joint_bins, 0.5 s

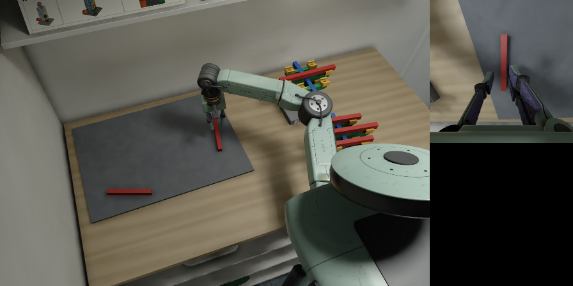R joints 25 104 -89 83 -79 100 -112, 772 138 100, -2 -12 -99, 19 97 -12, 30. Torso joints 612. Base. Camera -94 456 1250, 55 -20 -81, -32 -95 1

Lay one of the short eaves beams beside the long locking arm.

127 128 125 128 128 126 127 64 128 128 128 128
